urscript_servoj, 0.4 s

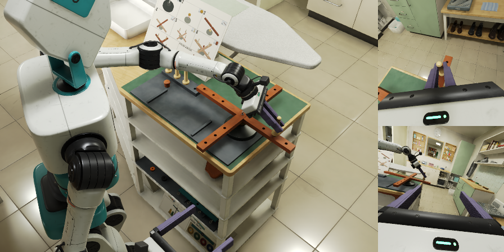R joints -24 6 82 131 111 -83 122, 286 -431 231, 95 30 -7, 31 -94 13, 128. L joints 81 -4 -78 47 -112 49 10, 699 -132 136, 52 -46 -72, -67 -74 0, 15. Torso joints 373. Base. Camera 42 -877 1143, 27 63 -73, 92 -39 0
servoj([-0.4258, 0.1009, 1.4305, 2.2876, 1.9455, -1.4428, 2.1343]) # right
rq_move(0) # right
servoj([1.4107, -0.0640, -1.3567, 0.8183, -1.9586, 0.8634, 0.1677]) # left
rq_move(225) # left
set_torso([0.373])
set_base([0.000, 0.000, 0.0000])

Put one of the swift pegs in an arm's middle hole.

servoj([1.4017, -0.0609, -1.3605, 0.8197, -1.9622, 0.8539, 0.1672]) # left
rq_move(254) # left
